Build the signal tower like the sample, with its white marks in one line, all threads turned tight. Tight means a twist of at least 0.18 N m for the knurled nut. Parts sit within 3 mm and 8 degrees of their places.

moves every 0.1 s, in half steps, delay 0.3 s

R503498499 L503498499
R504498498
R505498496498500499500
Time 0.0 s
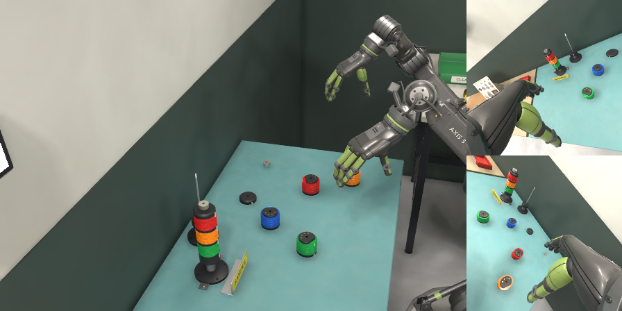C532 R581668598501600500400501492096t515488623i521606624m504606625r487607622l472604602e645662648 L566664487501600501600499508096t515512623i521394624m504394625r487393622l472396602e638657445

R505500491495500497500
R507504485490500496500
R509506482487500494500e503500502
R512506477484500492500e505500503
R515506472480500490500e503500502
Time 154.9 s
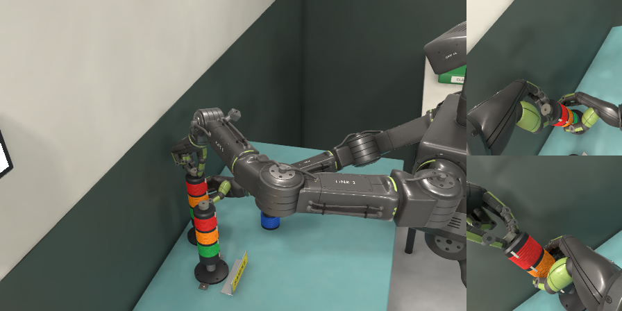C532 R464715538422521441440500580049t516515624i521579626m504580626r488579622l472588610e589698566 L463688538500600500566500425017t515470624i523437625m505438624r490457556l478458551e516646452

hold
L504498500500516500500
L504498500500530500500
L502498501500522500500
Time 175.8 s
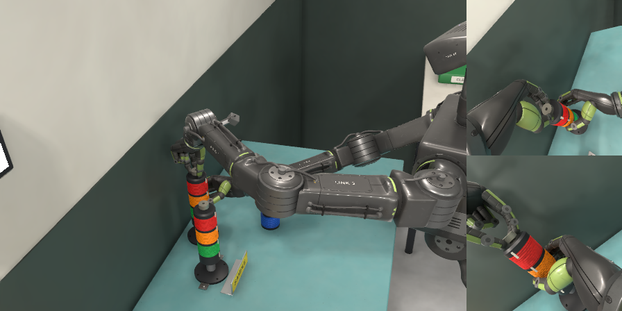C532 R464715538422521441440500580049t515515624i521578625m504580625r488579622l472588610e589698566 L463688538500600501551500414016t518470624i524437626m506441625r490459557l479459552e516647453

Lm500509496
Lt496475491i498515495
L504498500500502500500
L504498500500504500500
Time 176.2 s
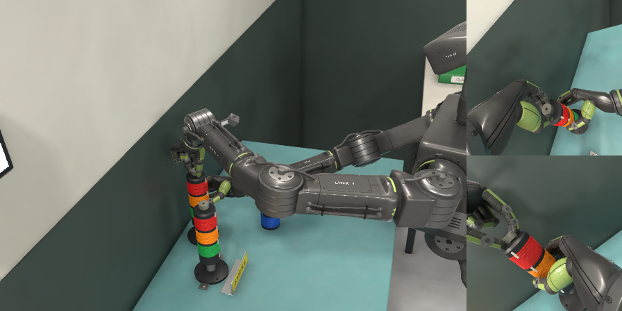C532 R464715538422521441440500580049t516515624i521578625m504580625r488579622l472588610e589698566 L463688538500600500549500413016t516470624i524437626m506440625r490457556l478458551e516647453

L504498500500506500500
L503498502500508500500t496476491i497514495m500508497
L505496503500508500500t503478492
L506496501t509483495i497514495m499505498
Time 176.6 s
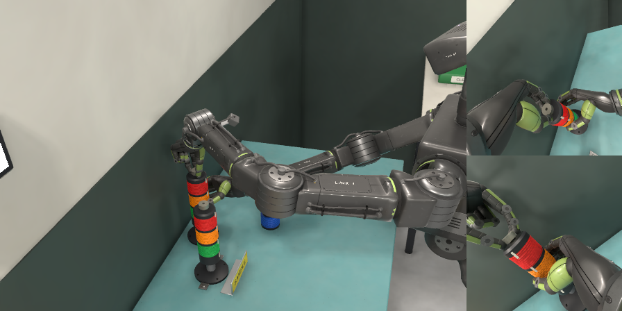C532 R464715538422521441440499580049t515515624i521578625m504580625r488579622l472588610e589698566 L463688538500600500548500412017t516470624i525437626m506440625r490457556l478458551e516647453

Lt513485496i497512496m499507497
Lt513486496
Lt512487497i498511497m500505498
Lt511489497i498510497m500501499
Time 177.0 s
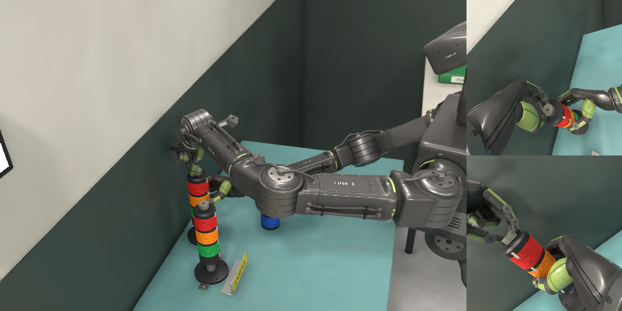C532 R464715538422521441440499580049t515515624i521578625m504580625r488579622l472588610e589698567 L463688538500600501544501410005t504462621i525439625m506444624r490457556l478458551e516648454

Lt511492499i498508498m500501500
L506492501t510495499i498507498m499500500
L506486501t510496500m500500501
L506480501t510497500i499507498m500499500
L506474501t509497500i499506498
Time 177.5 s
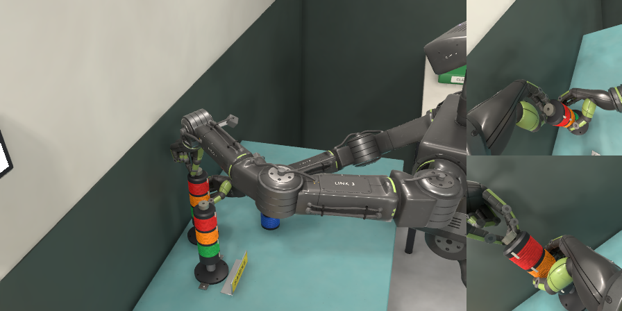C532 R464715538422521441439499580049t515514624i521578625m504580625r488579622l472588610e589698567 L463688538500600501544501410006t505463622i524438626m506446623r490457556l478458551e516648454

L506478501t508497500r500501501l500500501
Lt505497500i499505499
Lt501504502i500498501m500496502r500503509l501502508
Lt500504502
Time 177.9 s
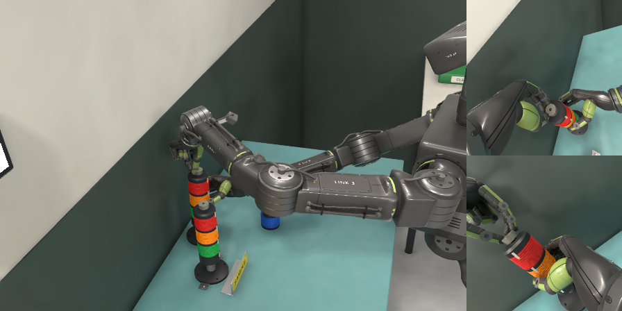C532 R464715538422521441439499579049t515515624i521578625m504580625r488579622l472588610e589698567 L463685538500600501544501410006t511464623i524440625m506445624r490457556l478458551e516647454

hold
Ll500501502
L503496499r500500502
Ll500500501
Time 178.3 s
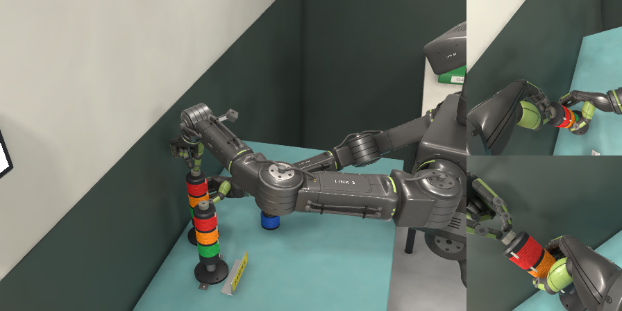C532 R464715537422521441439500580049t515515624i521578625m504580625r488579622l472588610e589698566 L464684538500600501544500410007t515464624i523442625m506442625r490460563l479460557e516646454

Lr500500501
hold
hold
Lt500512500i500488500m500488500
L503496499t500513500i500487500m500487500
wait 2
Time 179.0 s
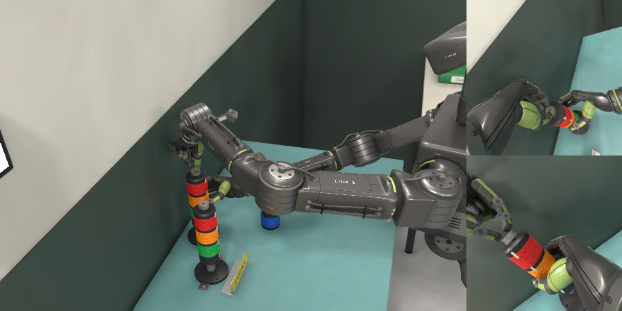C532 R464715538422521441440500580049t515515624i521578625m504580625r488579622l472588610e589698566 L463684538500600501544500410010t515466625i523441625m506440625r490460566l479461560e516646454

hold
hold
hold
hold
hold
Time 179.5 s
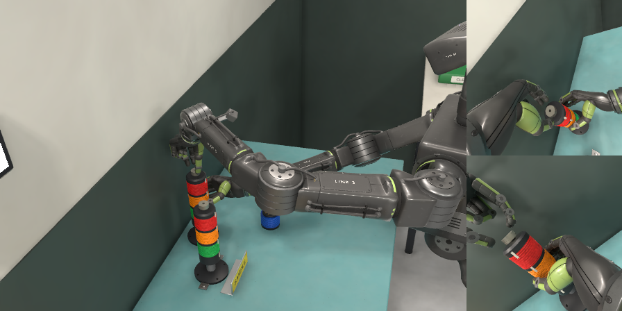C532 R464715538422521441440500580049t516515624i521578625m504580625r488579622l472588610e589698566 L463684538500600501544500410035t515478625i523428625m506428625r490460566l479461560e516646454

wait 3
L503498502500496500500t500499500i500501500m500501500
L503498502500488500500e502490501
L504498500500482500500
L504498500499480502500
L503500499500478500500
L503500499500476500500
L503500499500478500500
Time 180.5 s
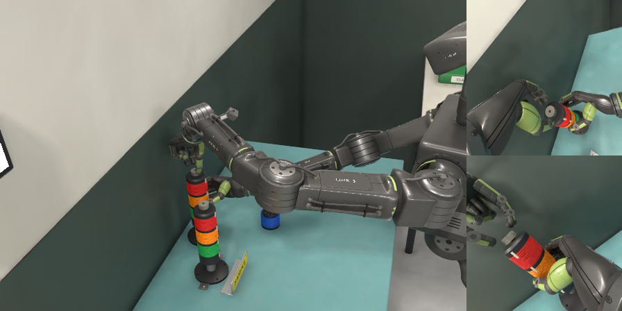C532 R464715538422521441440500580049t515515624i521578625m504580625r488579622l472588610e589698566 L463684538500600501551500414034t515478625i523429625m506429625r490460566l479461560e516645453

L504500500500478500500
L504500500500478500500
L504500500499478502500
L503500499499482502500
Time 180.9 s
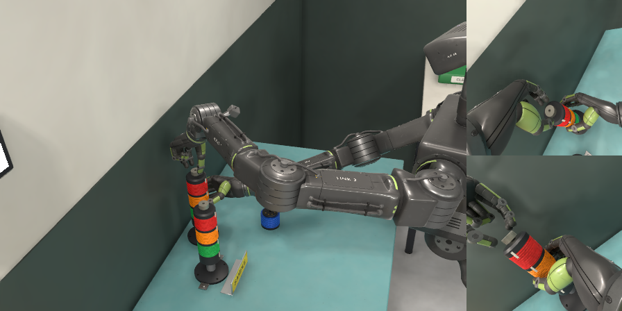C532 R464715538422521441440500580049t515515624i521578625m504580625r488579622l472588610e589698566 L463685538500600500564500423034t515478625i523429625m506429625r490460566l479461560e517643453

L502500501500484500500
L503500499500486500500
L504500500500488500500
L504500500500488500500
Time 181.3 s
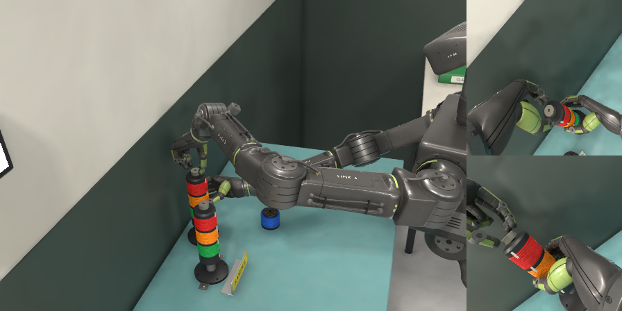C532 R464715538422521441440500580049t515515624i521578625m504580625r488579622l472588610e589698566 L463685538500600500576500435034t515478625i523429625m506429625r490460566l479461560e517642453

L503502502500488500500e502492508
L504502500499488502500
L504500500499488502500
L504500500500490500500
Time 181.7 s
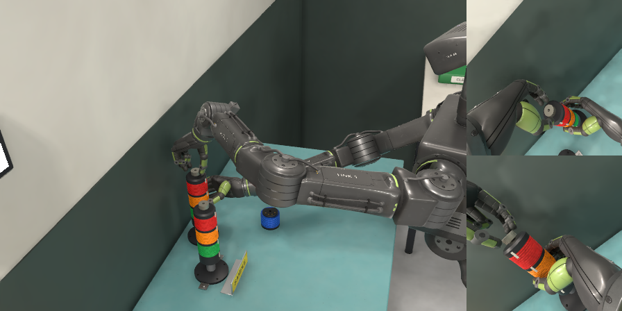C532 R464715538422521441440500580049t515515624i521578625m504580625r488579622l472588610e589698566 L463686537500600500582500443034t515478625i523429625m506429625r490460566l479461560e517641454

L503500499500490500500
L503500499500488500500
L504500500500488500500
L503500502500488500500
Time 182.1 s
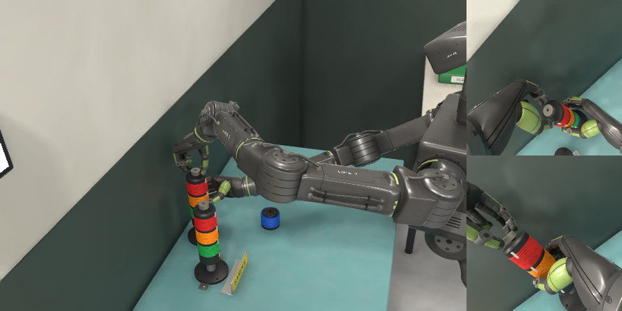C532 R464715538422521441440500580049t515515624i521578625m504580625r488579622l472588610e589697566 L463687538500600500587500450034t515478625i523429625m506429625r490460566l479461560e517639455

L503502502500488500500
L503502499500488500500
L504500500499488502500
L504500500499488502500
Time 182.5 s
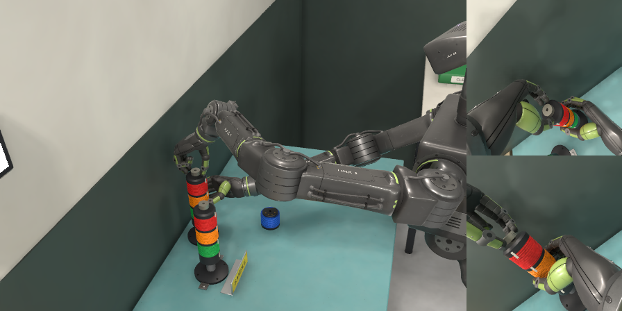C532 R464715538422521441440500580049t515515624i521578625m504580625r488579622l472588610e589697566 L463688537500600500591500458034t515478625i523429625m506429625r490460566l479461560e517639456

L503500499500490500500
L503500499
hold
hold
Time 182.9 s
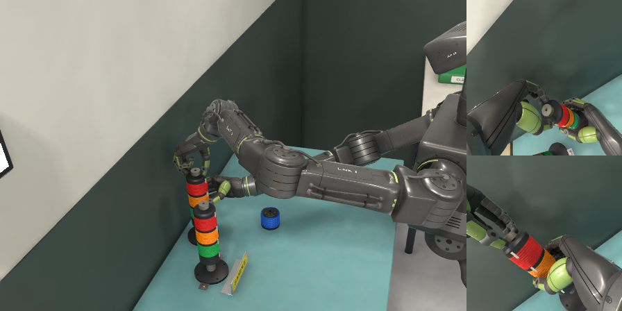C532 R464715538422521441440500580049t515515624i521578625m504580625r488579622l472588610e589697566 L463688537500600500594500467034t515478625i523429625m506429625r490460566l479461560e518639458

L505498503t500489500i500511500m500511500
L506496506t501490498i500504499m500504498r500500499l500500499
Lt501481495i499508498m500508497r500500497l500500497
Ri500480496r499494499 Lt501489496i499501499m500501498
L502498501500502500500t501488497i499506499m500505499r500500497
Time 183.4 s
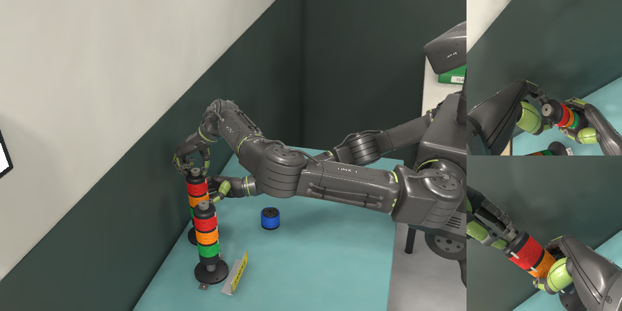C532 R464715538422521441440500580049t515515624i521578625m504580625r488579622l472588610e589697566 L463688537500600500595500469030t515476625i523431625m506430626r490460566l479461560e518639458

L501496498499504502500t501488497i499508498m500506499r500499498l500499498
L503496499499512502500t501486497r500499498
L502496501500522500500t501484495m500506498r500499498
L502498501500526500500t501483495i500508498m500506498l501500499
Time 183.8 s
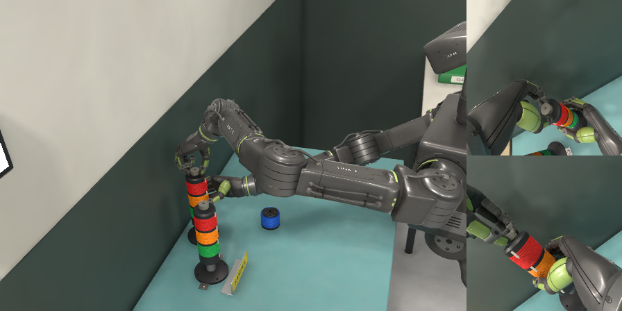C532 R464715538422521441440500580049t516515624i521578625m504580625r487579621l472588610e588697566 L464688538501600500595499468020t515470623i523434625m506436624r490460563l478461557e518639458

L502498501502524501500t501481494i499509498m500506498
L503498502502516501500t500480494i499510498m500506498r500500499l500500499
Lt500479493i499511497m500507497l500500499
hold
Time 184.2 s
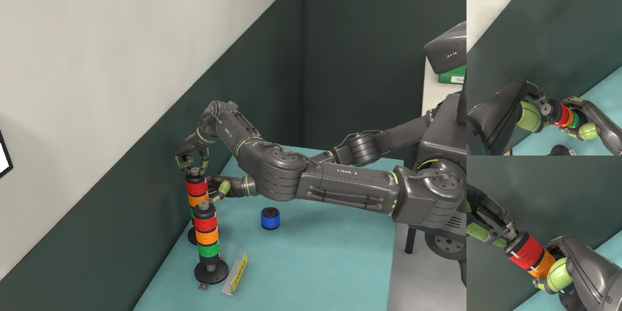C532 R464715538422521441440500580049t516515624i521578625m504580625r487579621l472588610e589697566 L464688538500600500590500455018t516470624i523435625m506438624r490459561l478460555e517640456

Lt500477492i498512496m500508497r500499499
L504498500500502500500
L503498499500516500500t500475491i498512496m500509497r500499499l500500499
L503498502500526500500
L503498502500520500500t500473490i498514496m500509496r499500499l500499499e500500500
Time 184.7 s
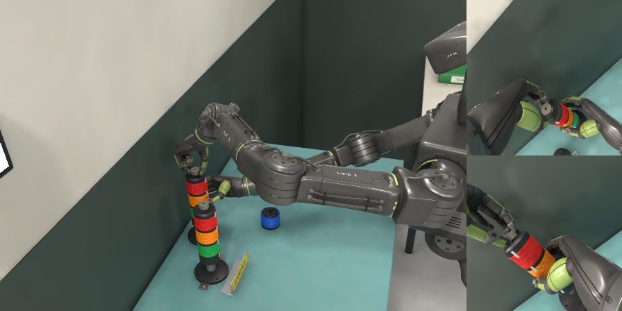C532 R464715538422521441440500580049t516515624i521578625m504580625r487579621l472588610e589697566 L464688538500600500586500449017t516470624i524436625m506438624r490459560l479460554e517641455

Lt499472489i498514495m500509496
Rt502540488m501487498r501493499
L503498502t498471487i497516494m500510495r500499498l500500499
Lt498470487i497516494m500511495
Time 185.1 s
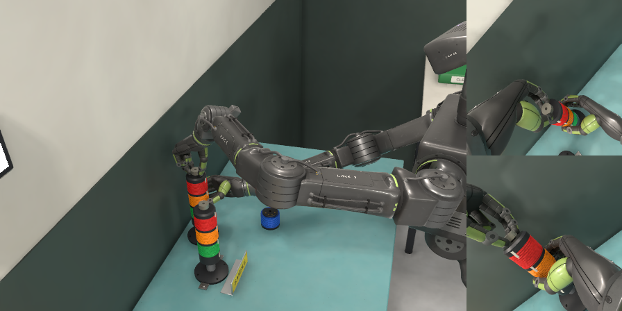C532 R464715538422521441440500580049t516515624i521578625m504580625r487579621l472588610e589698566 L464688538500600500579500439017t518469624i524436625m506439624r490458559l478460553e517642453

L503498502499504502500t498471488m500510495r500499498l500499498
L503498502499516502500
L503498502500528500500i498515494
L504498500500522500500t497472489i498515495m500509496
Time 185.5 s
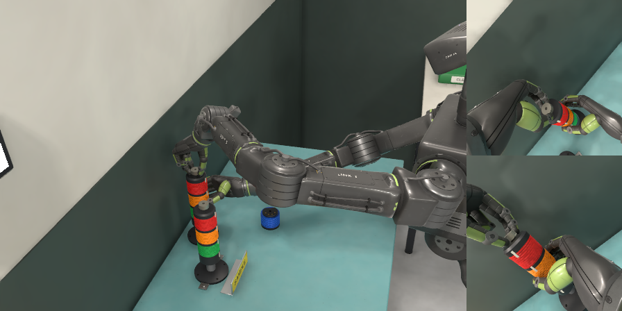C532 R464715538422521441440500580049t516515624i521578625m505580626r488579621l472588610e589698566 L463688538500600500579500438016t517469624i524436625m506439624r490457557l478459552e517641453

Lt496472489
L503498502
hold
Lt494473489
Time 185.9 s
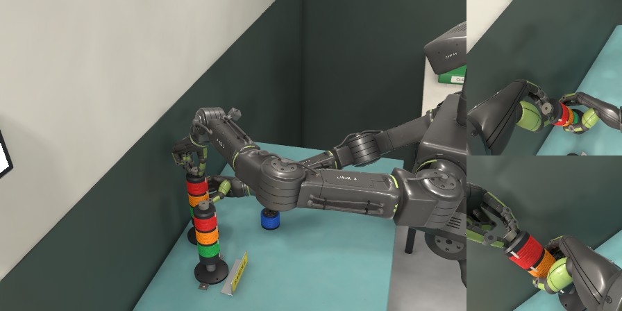C532 R464715538422521442440500580049t516515624i521578625m505580626r488579621l472588610e589698566 L463688538500600500569500428016t519469624i524435625m506440623r490457556l478458551e517643453

L505498503500506500500t500475490m500507497
L505498503500510500500t506477492i497518494m500508497
L508498503500512500500t512484495i498513497
L508498503501512498500t512491498i498510497m500502500
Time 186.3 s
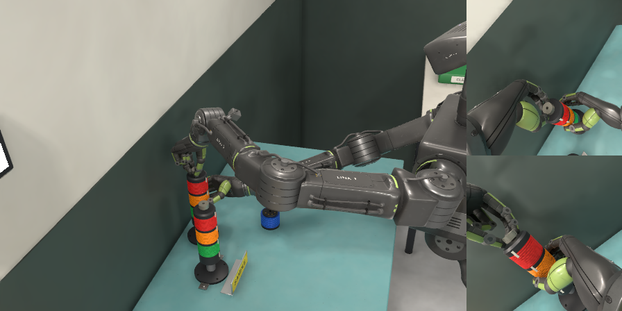C532 R464715538422521441440500580049t516515624i521578625m505580626r488579621l472588610e589698566 L463688538500600500569500428007t506462621i524436625m506443622r490457556l478458551e517643453

Lt510497500i499505498m499504499r500500499
Lt509501502i499504499m499503500
Lt508504503i500502500m499502500
Lt508506503i500501500m500502500
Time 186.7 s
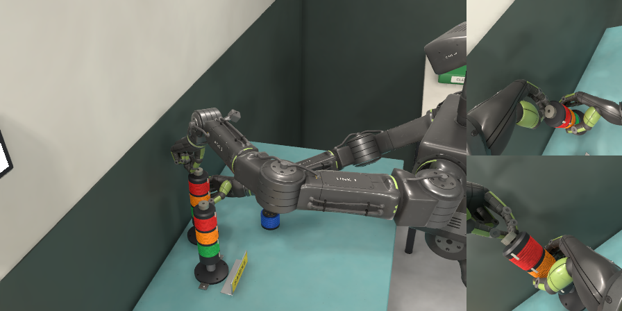C532 R465715538422521441439499580048t515514624i522577625m505579626r488579621l472588610e589698567 L463688538500600501563501422000t507452619i523443624m507443623r490457556l478458551e516644453

Lt508507504i500501500m500502500r500500501l501501501
L509498501t508508504m500501500r500501503l501501502
L509492501498500499500t508508504i500500501r500501504l501502503
L508484503r500501504l501501503
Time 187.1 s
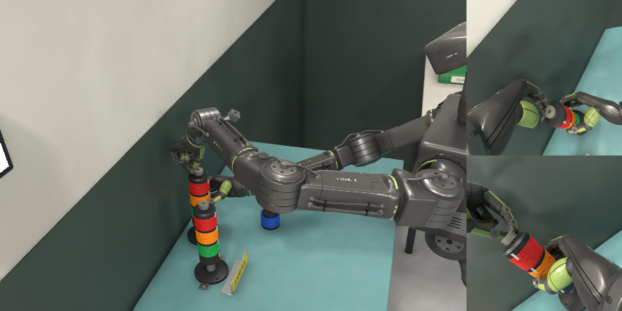C532 R465715537422521441439499579048t515514624i522577625m505579626r488579621l472588610e589698567 L463688538500600501563501422000t507453620i523442625m506442625r490457556l478458551e516644453

L510478504t507510503i500498500m500499499r500501504l501501503
Lt507507503i500501500m500501500l500501503
L508492503t507508502i500499499m500498500r500501503
Lt504507502i501498500m500498501r500501504l500501504
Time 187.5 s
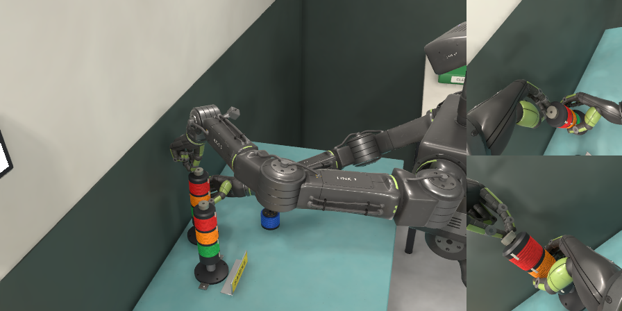C532 R464715538422521441439499579048t515514624i522577625m505579626r488578621l472588610e589698567 L463685538500600500562500422000t509456621i523442626m506442625r490458560l479460554e516644453

Lr500501503l501501502
Lt500508501i500494501m500494501r500500502l501500502
L503496499t500513500i500488500m500487500r500500501
hold
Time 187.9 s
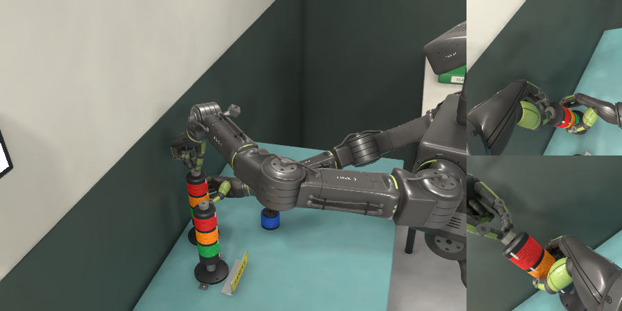C532 R464715538422521441440500580049t515514624i521577625m505579626r488578621l472588610e589698566 L464684538500600500562500422009t515465624i524440625m506440625r490460564l478461558e517643453

hold
L504496500i500497500m500498500
Rt504541487i499481496m500489497r501494499
hold
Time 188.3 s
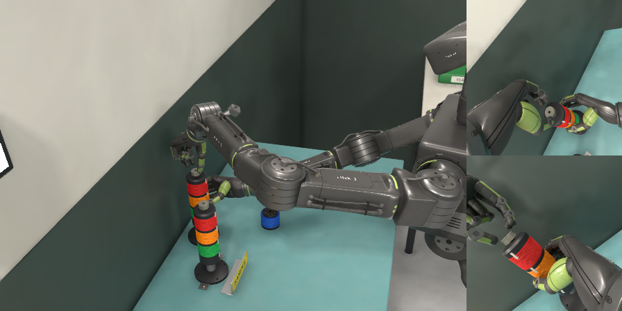C532 R464715538422521441440500580049t515514624i521577625m505579626r488578621l472588610e589698566 L464684538500600500563500422033t515477624i524429625m506429625r490460566l479461559e517643453

hold
Rt502532493i499486498m500491498r500496500 Lt500506500i500494500m500494500
Rt500511499i500495500m500497500r500499500l500501500 Lt500512500i500488500m500488500
Rt500499500i500501500m500501500r500501500
Rt500497500i500503500m500503500r500503500l500503499
Rt500496500i500505500m500505500r500505500l500505498
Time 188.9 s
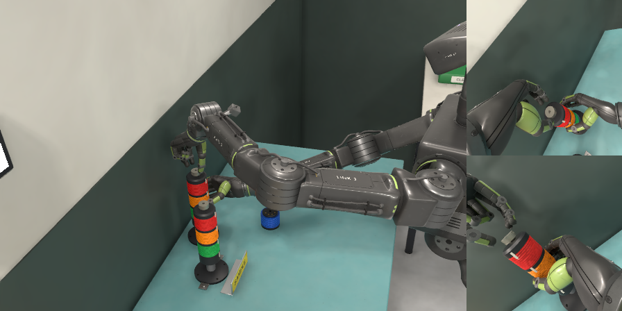C532 R464715538422521441440500580049t516514624i521577625m505579626r488578621l472588610e589698566 L464684538500600500563500422037t515480624i524427625m506427625r490460566l479461559e517643453

Rt500485499i500517499m500516499r500516500l500513495
Rt500475498i500522499m500525499r500522500l500513494
R504496500t500479498i500519499r500518500l500511495
hold
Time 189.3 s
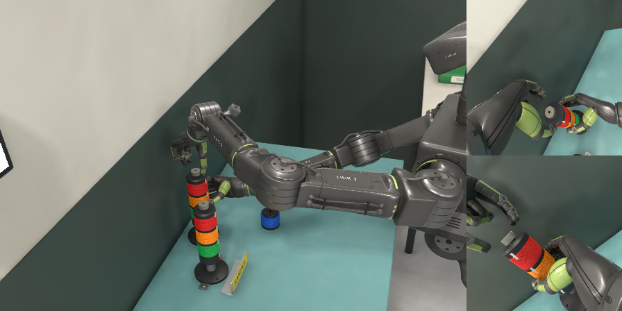C532 R464715538422521441440500580055t515511624i521580626m504582626r488581621l472590609e589698566 L464684538500600500563500422059t515490624i524416625m506416625r490460566l479461559e517643453

Rt500498500i500505500m500503500r500506500
hold
hold
hold
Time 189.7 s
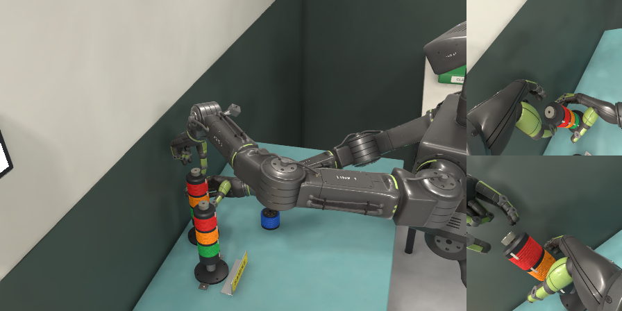C532 R464715538422521441440500580096t515487623i521603625m504606625r488603621l472603603e589698566 L464684538500600500563500422059t515491624i524416625m506416625r490460566l479461559e517643453

hold
L503494499
L503480499
L504464500
R504494500 L509452494500494500500
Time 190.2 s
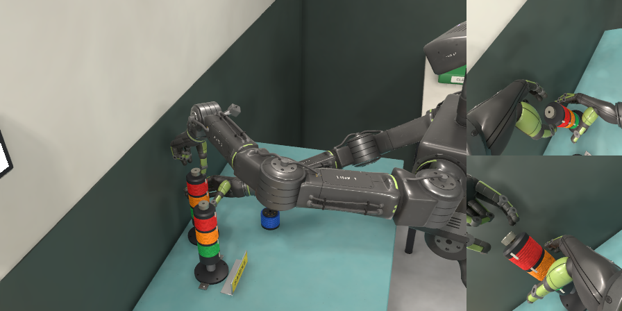C532 R464715538422521441440500580096t515487623i521604625m504607625r488607621l472603603e589698566 L464684538500600500563500422059t515491624i524416625m506416625r490460566l479461559e517643453

R506494501 L514448485500488500500
R514494508 L520454472500478500500
R524496517e512500533 L522462464499472502500e509468466
R535494527 L525468464499470502500
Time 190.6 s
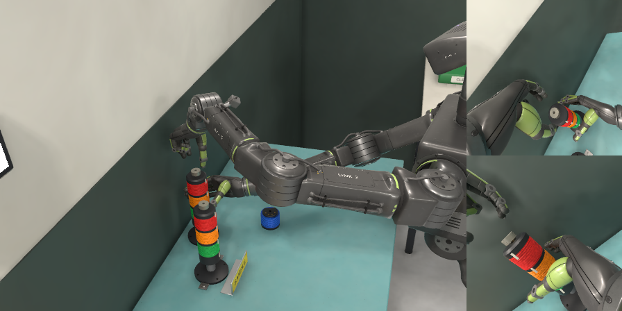C532 R464715538422521441440500580096t515487623i521604625m504607625r488607621l472603603e589698566 L464677537500600500565500424059t515491624i524416625m506416625r490460566l479461559e517640453

R543492533 L524472468500472500500
R548490537e541524544 L517480476500480500500
R549482535e544528539 L512484484500486500500
R549474535e542518542 L508492491
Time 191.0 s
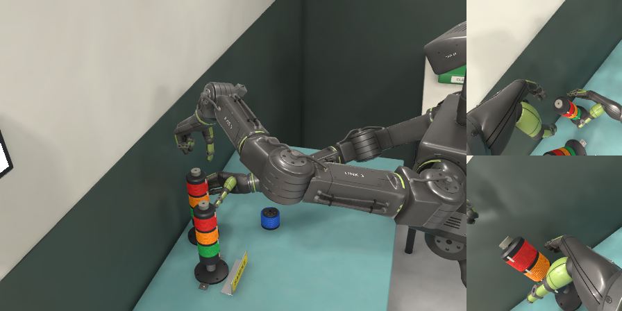C532 R469714542422521441440500580096t515487623i521604625m504607625r488607621l472603603e592698573 L468669530500600500579500439060t515491624i524416625m506416625r490460566l479461559e519634446

R546470536
R537474528
R526480519
R515490507
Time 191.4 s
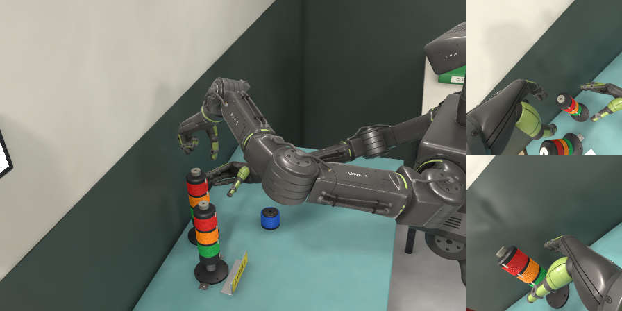C532 R480710550422521441440500580096t515487623i521604625m504607625r488607621l472603603e601703584 L470667526500600500584500446060t515491624i524416625m506416625r490460566l479461559e520632442

R506496501
hold
hold
hold
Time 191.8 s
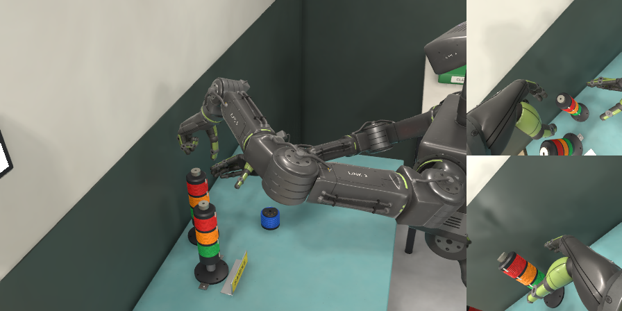C532 R484707553422521441440500580096t515487623i521604625m504607625r488607621l472603603e606702590 L470667527500600500584500446060t515491624i524416625m506416625r490460566l479461559e520632443

hold
hold
hold
hold
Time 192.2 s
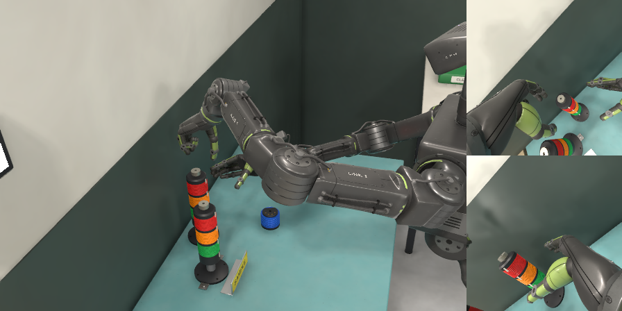C532 R484707553422521441440500580096t515487623i521604625m504607625r488607621l472603603e606702590 L470667526500600500584500446060t515491624i524416625m506416625r490460566l479461559e520632443

hold
hold
hold
hold
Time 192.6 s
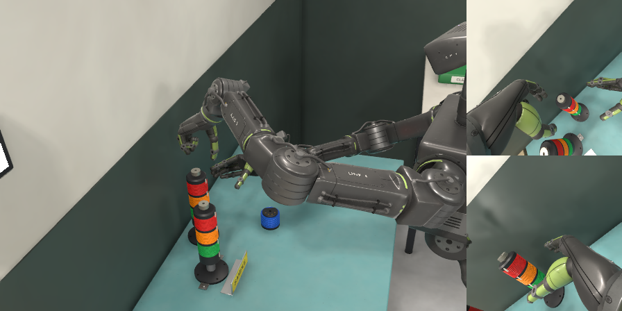C532 R484707553422521441440500580096t515487623i521604625m504607625r488607621l472603603e606702590 L470667526500600500584500446060t515491624i524416625m506416625r490460566l479461559e520632443

done
